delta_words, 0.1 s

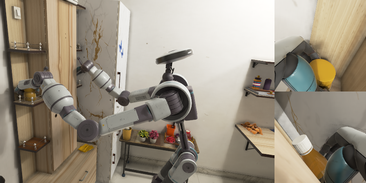R -594 326 1708, -81 57 14, 17 0 99, 63, tips 21 17 153, 30 100 155, 6 100 154. L -721 377 1183, -24 70 67, 95 5 30, 65, tips 21 -15 153, 30 -99 154, 6 -100 155. Base. Camera 1629, 2 26 97, 100 -8 0

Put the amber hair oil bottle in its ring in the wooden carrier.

R right 0 close 8t500504500i500495500m500495500 L right 0 open 1t500502500i500502500m500501500
